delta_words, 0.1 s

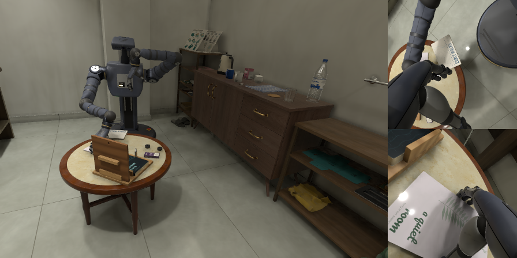R -527 734 1209, 0 100 0, -34 1 -94, 96, tips 16 -26 115, 21 120 115, 4 122 115, -13 120 114, -28 113 96. L -372 372 1541, 51 85 14, 82 -53 23, 96, tips 15 12 123, 21 -106 124, 4 -106 125, -13 -107 122, -28 -104 102. Base. Camera 1199, 4 41 91, 100 -9 0

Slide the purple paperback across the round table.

R left 32 down 1 near 2 ccw 7t499502502i500496502m500498501r500497501l500499501 L right 0 B500500500
